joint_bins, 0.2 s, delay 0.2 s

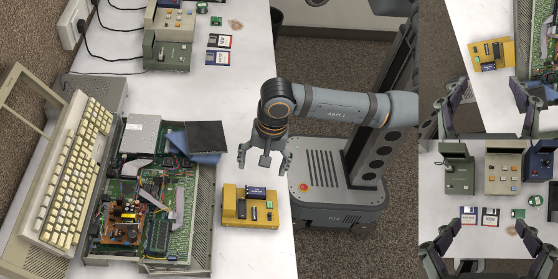R joints 24 0 106 1 -110 0, 568 -217 215, 35 0 -94, 0 -100 0, 106. L joints 5 65 90 64 -95 81, 436 514 165, 0 0 -100, 99 -15 0, 85. Torso joints 721. Camera 566 1093 926, 0 -65 -76, -100 -5 4

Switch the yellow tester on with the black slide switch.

128 128 128 128 128 128 255 128 128 128 128 128 128 254 128
